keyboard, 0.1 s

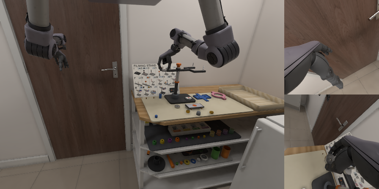R 153 187 905, 1 100 0, -83 1 56, 32, tips 15 21 124, 22 68 125, 5 69 125, -12 43 56, -28 40 51. L -580 199 982, 0 100 0, 19 0 -98, 96, tips 15 12 123, 26 -105 124, 5 -106 125, -16 -106 122, -40 -102 103. Base. Camera 471, 0 38 92, 100 -1 0

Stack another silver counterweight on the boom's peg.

R> d10 r17 w17 x15
